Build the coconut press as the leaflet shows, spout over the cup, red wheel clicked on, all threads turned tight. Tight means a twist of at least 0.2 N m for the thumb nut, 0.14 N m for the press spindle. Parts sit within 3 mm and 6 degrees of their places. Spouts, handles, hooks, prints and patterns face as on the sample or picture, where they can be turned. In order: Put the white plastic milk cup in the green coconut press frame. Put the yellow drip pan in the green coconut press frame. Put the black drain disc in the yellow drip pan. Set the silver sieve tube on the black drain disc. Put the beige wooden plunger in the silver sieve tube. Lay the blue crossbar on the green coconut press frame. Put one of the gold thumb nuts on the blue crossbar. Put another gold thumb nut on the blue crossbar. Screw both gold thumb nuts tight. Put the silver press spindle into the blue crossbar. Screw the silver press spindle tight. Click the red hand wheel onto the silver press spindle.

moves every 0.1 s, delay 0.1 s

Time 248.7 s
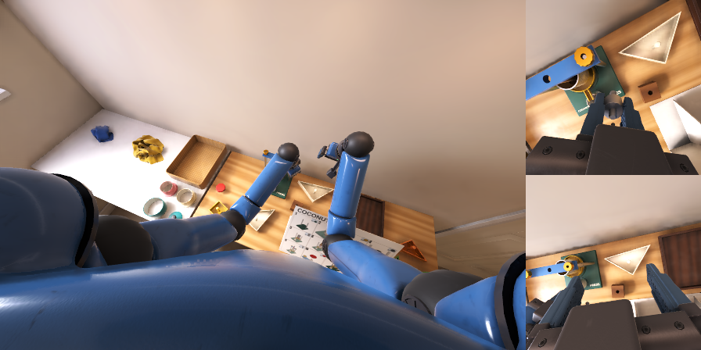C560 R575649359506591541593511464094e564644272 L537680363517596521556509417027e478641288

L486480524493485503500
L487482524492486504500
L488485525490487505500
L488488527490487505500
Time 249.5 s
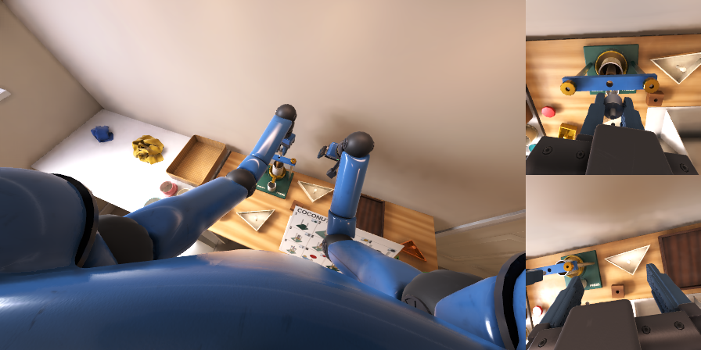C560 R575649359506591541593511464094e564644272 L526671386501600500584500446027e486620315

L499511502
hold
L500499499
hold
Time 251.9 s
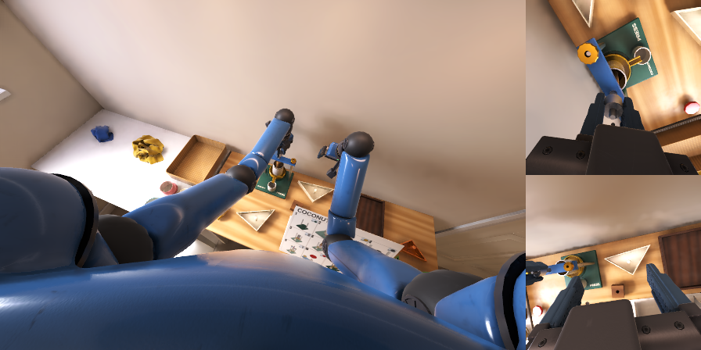C560 R576649359506591541593511464094e564644272 L525678387500600500411500455027e487618317

L501501499500510500500
hold
hold
L500501499500499500510
L500501499500495500509
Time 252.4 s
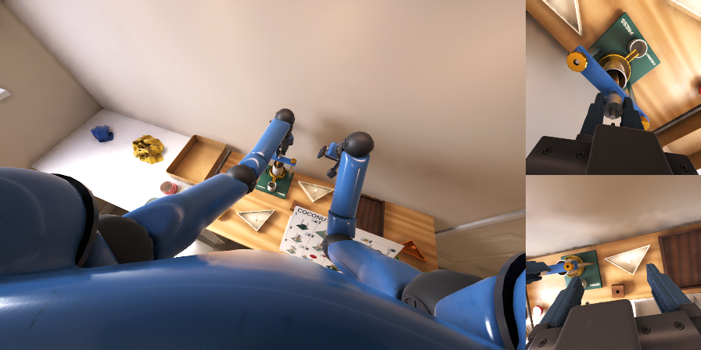C560 R576649359506591541593511464094e564644272 L525678387500600500404500471027e487618318

L500501499500476500500
L500501499500456500500
L500501499500447500500
L501500500500446500500
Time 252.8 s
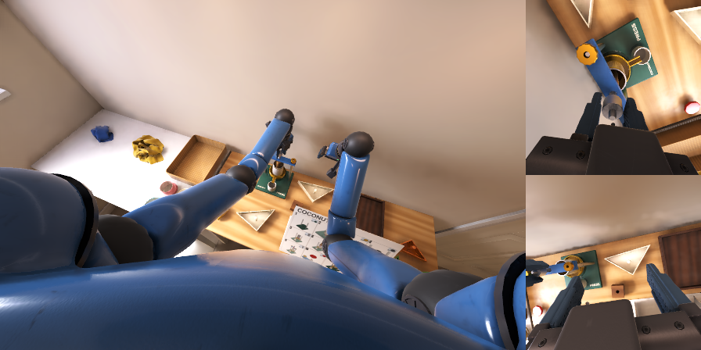C560 R576649359506591541593511464094e564644272 L525678387500600500420500440036e487618317

L500500500500447500500
L500499500500446500500
L500499500500446500500
L500499500500446500500
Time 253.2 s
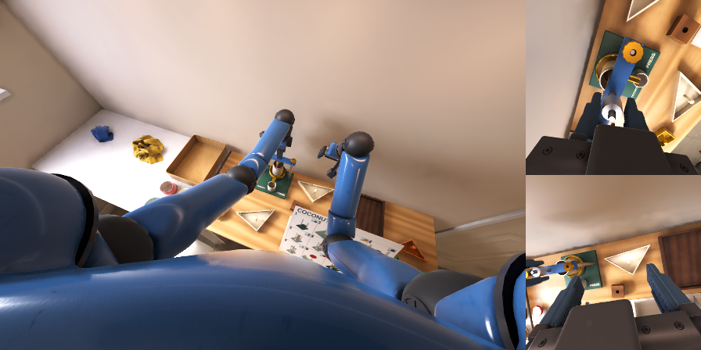C560 R575649359506591541593511464094e564644272 L525679387500600500491500400036e487618317

L500500500500446500500
L500500500500446500500
L500500500500446500500
L500499500500447500500
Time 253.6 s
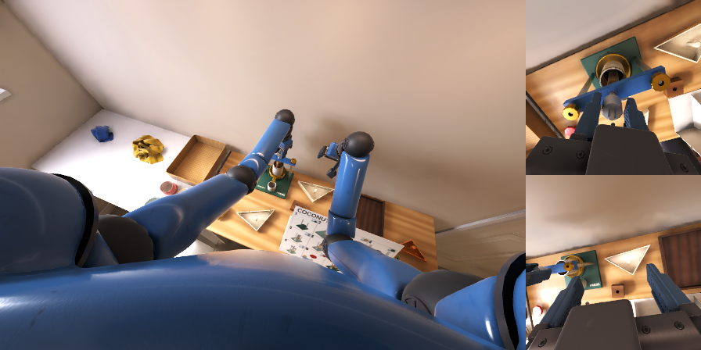C560 R575649359506591541593511464094e564644272 L525679387500600500567500426036e487618317

L500499499499447500500
L500500499500446500500
L499500500500446500500
L500500500500446500500
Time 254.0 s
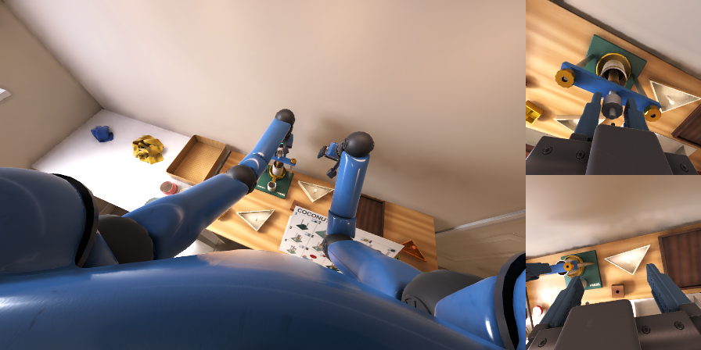C560 R575649359506591541593511464094e564644272 L525679387500600500600500500036e487618317

L500499500500446500500
L500499500500446500500
L500500500500447500500
L500500500500447500500
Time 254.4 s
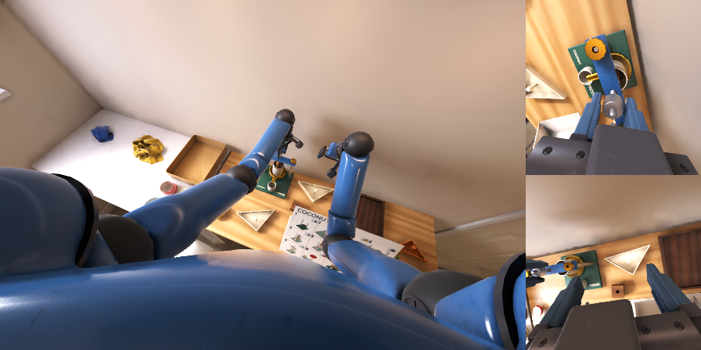C560 R575649359506591541593511464094e564644272 L525678387500600500568500574036e487618317

L500499500501446500500
L500499500501450500484
L500500499500469499500
L500500499500493500500
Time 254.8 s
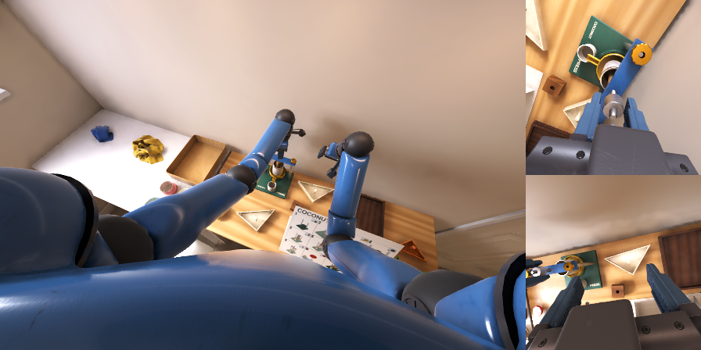C560 R575649359506591541593511464094e564644272 L525678387500600500494500600036e487618317

L499500500500521500500
L500500499500544500500
L500501499500553500500
L500501499500554500500
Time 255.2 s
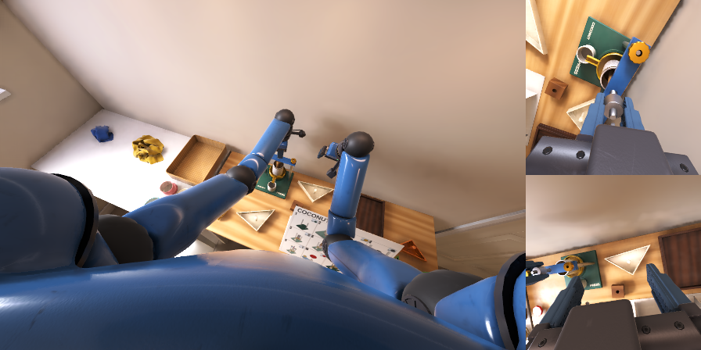C560 R575649359506591541593511464094e564644272 L525679387500600500519500598027e487618317

L500501500500554500500
L500501500500554500500
L500501500500554500500
L500501500500554500500
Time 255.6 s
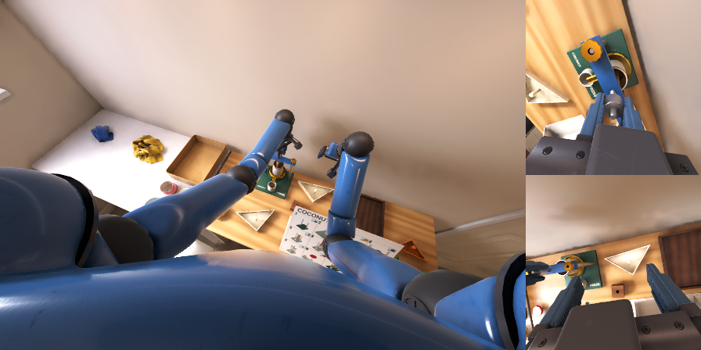C560 R576649359506591541593511464094e564644272 L525679387500600500586500552027e487618317

L500501500500554500500
L500501500500554500500
L501501500500555500500
L501501500500555500500
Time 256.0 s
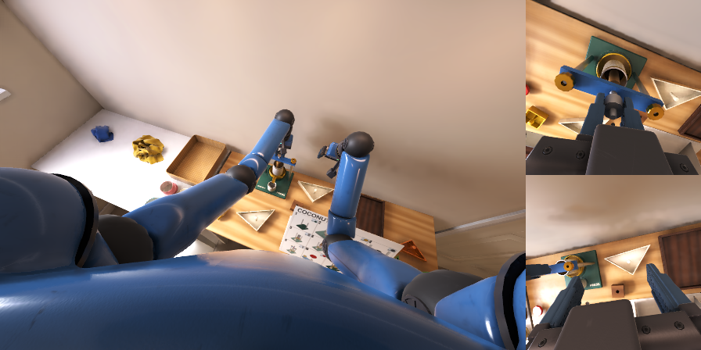C560 R576649359506591541593511464094e564644272 L525679387500600500596500472027e487618318

L501501500500554500500
L501501500500554500500
L501501500500554500500
L501501500500554500500
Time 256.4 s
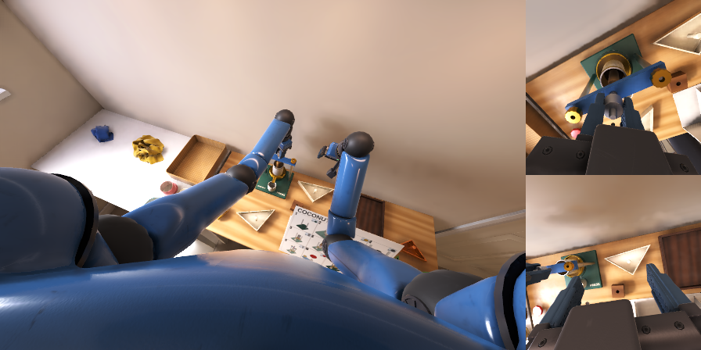C560 R576649359506591541593511464094e564644272 L525679387500600499543500410027e487618318

L501501499500554500500
L501501499500555500500
L502501499500554500500
L502501499500554500500
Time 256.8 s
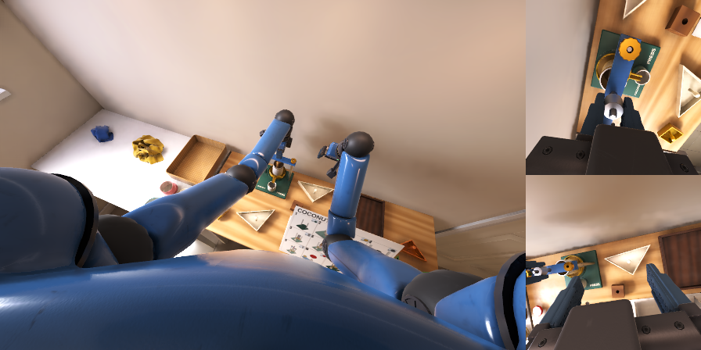C560 R576649359506591541593511464094e564644272 L525679387499600500462500408027e487618317

L501501499500554499500
L501501498500550500510
L501501498500531500509
hold
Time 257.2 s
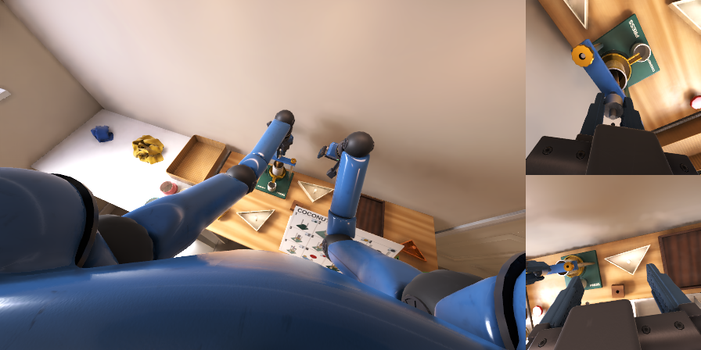C560 R576649359506591541593511464094e564644272 L525680388499600500407499463027e487618317

hold
L500499500
L500499500500500500500
hold
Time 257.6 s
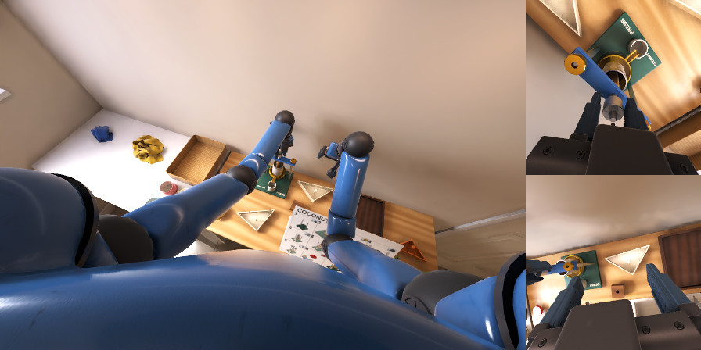C560 R575649359506591541593511464094e564644272 L525680387500600500404500472036e487618317

hold
hold
L500500500500477500500
L500500500500454500500
L500499500500446500500
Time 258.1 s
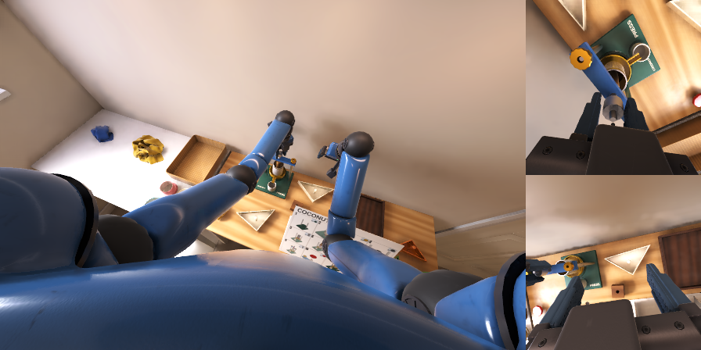C560 R575649359506591541593511464094e564644272 L525680387500600500414500449036e487618317

L500499500500446500500
L500500500500446500500
L499500499500446500500
L499499499500446500500
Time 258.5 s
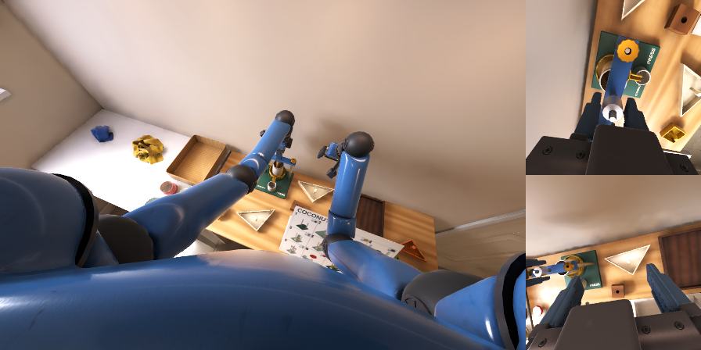C560 R575649359506591541593511464094e564644272 L525680387500600500479500402036e487618317

L500500500500446500500
L500500500500446500500
L500499500500446500500
L500499500500446500500
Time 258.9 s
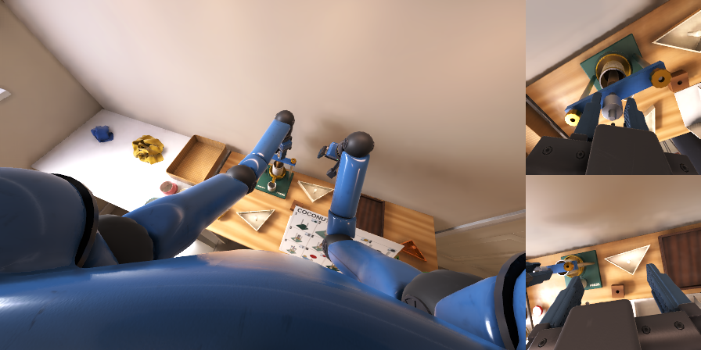C560 R575649359506591541593511464094e564644272 L525680387500600500558500419036e487618317

L500500500500446500500
L500500499500446500500
L500500499500446500500
L500500500500446500500
